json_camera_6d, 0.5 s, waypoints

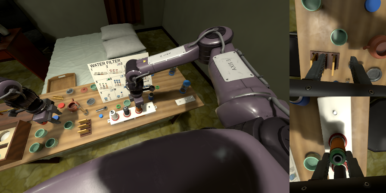R -44 50 653, 0 54 84, 31 80 -51, 31. L -494 122 578, 0 54 84, -31 -80 51, 47. Base. Camera 1484, 0 -54 -84
{"right": {"position": [-0.044, 0.050, 0.653], "rotation": [0.949, -0.265, 0.169, 0.315, 0.799, -0.512], "gripper": 0.031}, "left": {"position": [-0.494, 0.122, 0.578], "rotation": [-0.950, 0.263, -0.171, -0.314, -0.798, 0.515], "gripper": 0.047}, "base": [0.000, 0.000, 0.000]}

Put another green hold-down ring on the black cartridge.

{"right": {"position": [-0.044, 0.048, 0.650], "rotation": [0.949, -0.264, 0.171, 0.314, 0.799, -0.513], "gripper": 0.044}, "left": {"position": [-0.495, 0.121, 0.578], "rotation": [-0.950, 0.262, -0.172, -0.314, -0.798, 0.515], "gripper": 0.047}, "base": [0.000, 0.000, 0.000]}
